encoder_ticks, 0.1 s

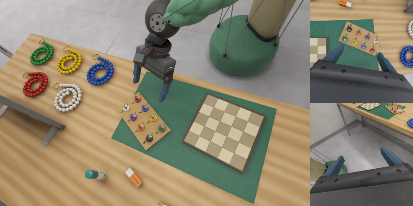R joints 42 27 -24 118 -83 88 -37, 654 -40 144, -12 85 -52, 98 19 9, 110. L joints -37 131 18 99 -93 46 69, 857 560 125, 47 24 -85, 46 -89 0, 100. Torso joints 521. Camera 847 858 607, 2 -45 -89, -92 34 -19
2526,2359,1773,3390,1103,3053,1632,110,1630,3539,2258,3175,989,2568,2838,100,521

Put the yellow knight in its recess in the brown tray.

done
